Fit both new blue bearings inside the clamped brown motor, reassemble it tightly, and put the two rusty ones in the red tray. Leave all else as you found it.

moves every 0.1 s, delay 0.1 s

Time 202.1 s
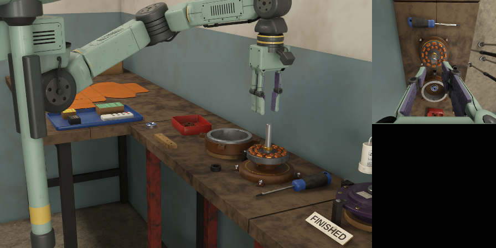C517 R549577546499600500410500457036e477532600

R502509495
hold
hold
hold
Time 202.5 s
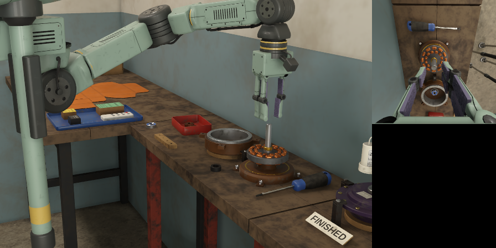C517 R550580544500600500410500457036e480534598

R500510501
R500521500
R500526500
R500524500
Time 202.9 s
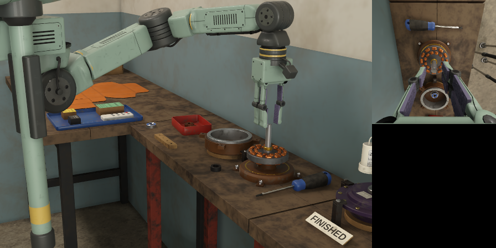C517 R550586544500600500410500457036e480536599

R500519500
R500513500
R500507500
hold
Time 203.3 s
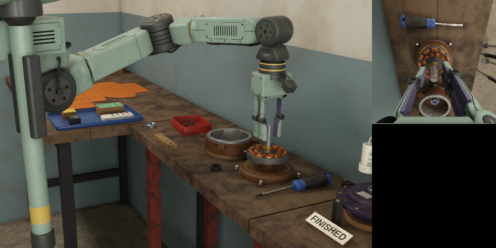C517 R550593544500600500410500457036e480540601

hold
R500500500500500500464
hold
hold
hold
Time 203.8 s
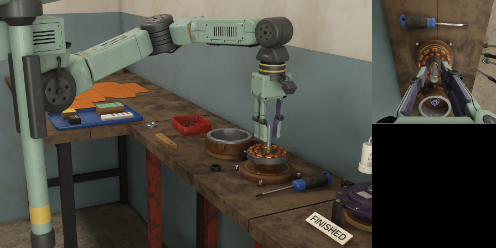C517 R550594545500600500410500457029e480540601

hold
hold
hold
hold
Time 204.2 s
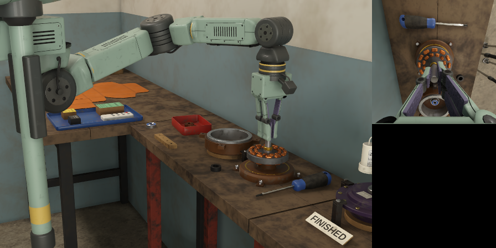C517 R550594545500600500410500457012e480540601

hold
hold
hold
hold
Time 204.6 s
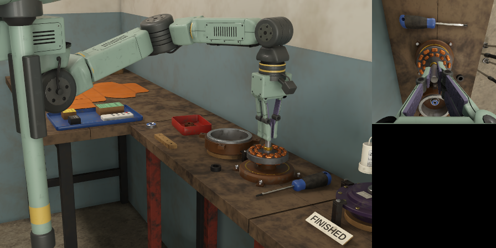C517 R550594545500600500410500457012e480540601

R500492500
R500483500
R499470502
R496462506
R490468520
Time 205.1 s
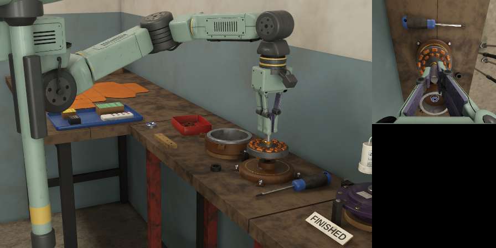C517 R550588545500600500410500457012e480537600

R483479534
R478490544
R477495545
R477498545
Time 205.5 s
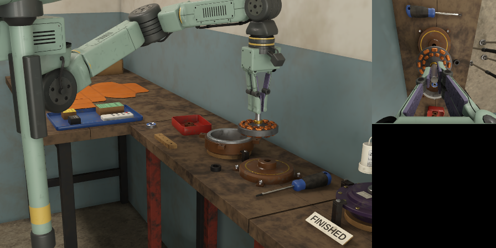C517 R544579558500600500410500457012e470533608

R477498546
R478499545
R480502541
R485511528
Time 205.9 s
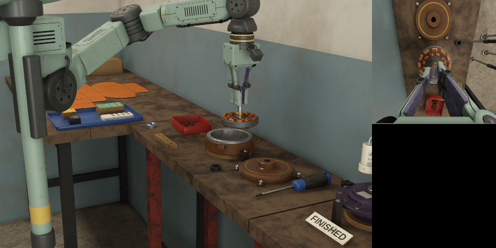C517 R534580577500600500410500457012e455535619

R491519516
R497519505
R499515501
R500506500
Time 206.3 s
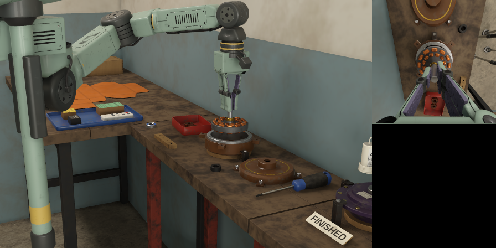C517 R530588586500600500410500457012e449539624

R500500500
hold
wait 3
R500498500
R500501500
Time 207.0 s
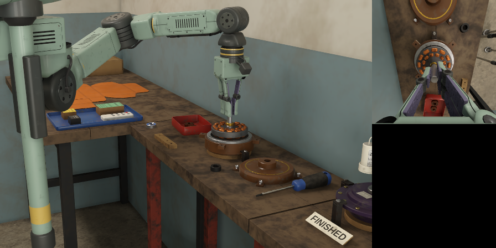C517 R530590586500600500410500457012e449540625

R499503500
R499504500
R499504500
R500503500
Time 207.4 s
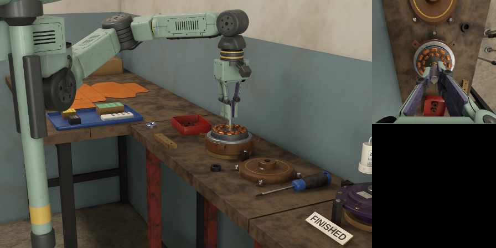C517 R530592586500600500410500457012e449542625

R500502500
hold
hold
hold
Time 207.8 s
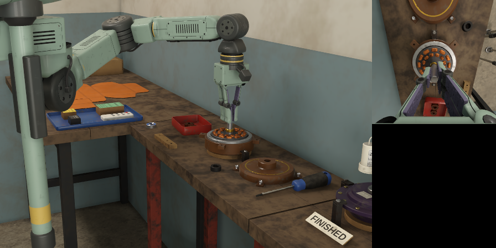C517 R530595586500600500410500457012e449543625

hold
R500500500
R499502500
hold
R499499499500500500523
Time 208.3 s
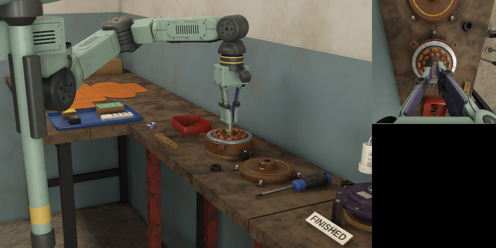C517 R530596586500600500410500457012e449543626

R500499499
hold
hold
hold
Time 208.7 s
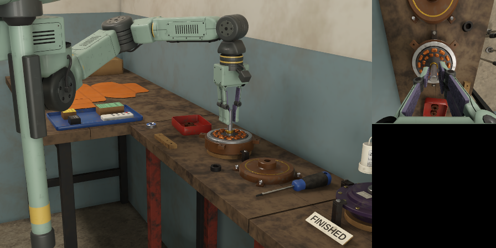C517 R530595586500600500410500457025e449543626

hold
R500498501
R499485501
R498470502500500500513
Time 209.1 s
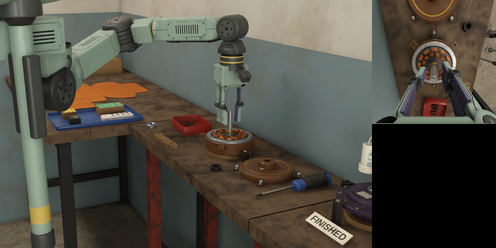C517 R530595586500600500410500457035e449543626

R491463509
R482464518
R472477528
R465491536
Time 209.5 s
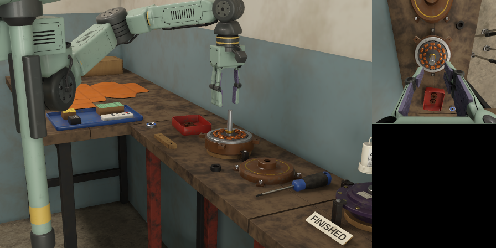C517 R526581590500600500410500457049e444537625

R461499539
R460501540
R461502539
R462502539e454502504
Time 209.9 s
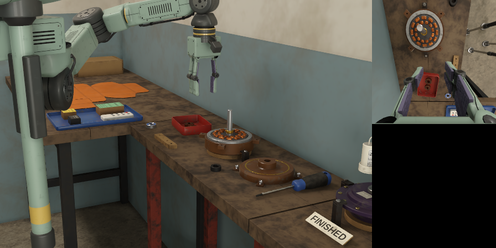C517 R509579606501600500410501457048e425538631

R462502539e454495499
R461501540e455497497
R461502539e459506498
R462502539e462506496
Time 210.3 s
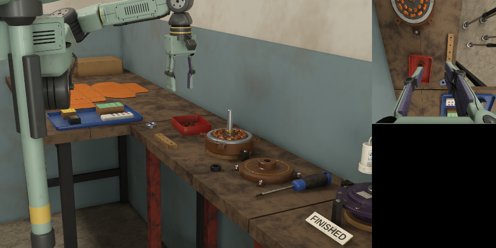C517 R492579623500600500410500457048e404538631

R463503538e462494490
R462506538e464495489
R468519532
R477533524
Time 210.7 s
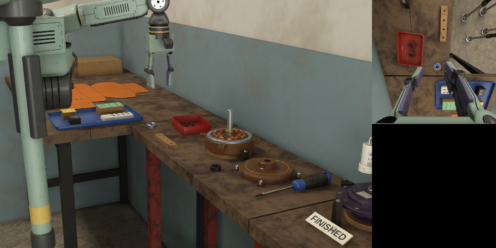C517 R476581639500600500410500457048e388539628

R487540514
R496537504
R500530500
R500521500
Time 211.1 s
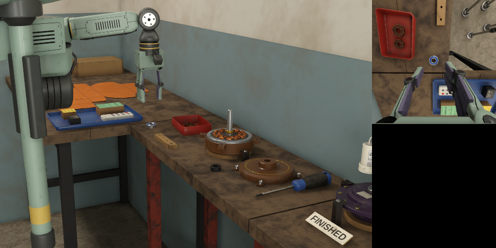C517 R469596646500600500410500457048e381547628

R500512500
hold
hold
hold
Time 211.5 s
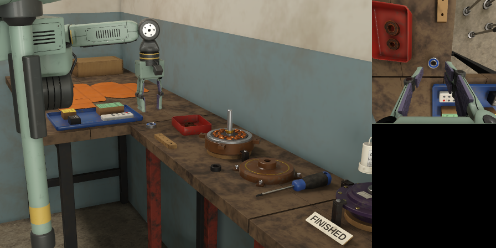C517 R469602646500600500410500457048e381550629

R501511500
R501522500
R501528500
R501526500
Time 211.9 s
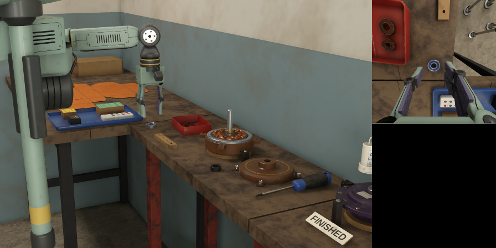C517 R469609646500600500410500457048e381552629

R501521500
R500516500
R500508500
hold
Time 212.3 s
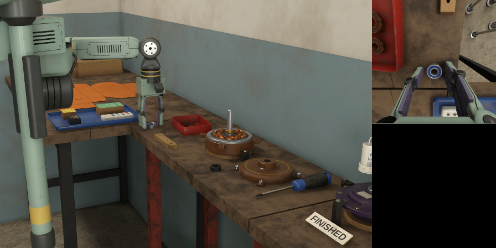C517 R470617646500600500410500457048e381557630

R500500500
R499500500500500500460
R499500500500500500460
R500500500500500500460
R501500500500500500460
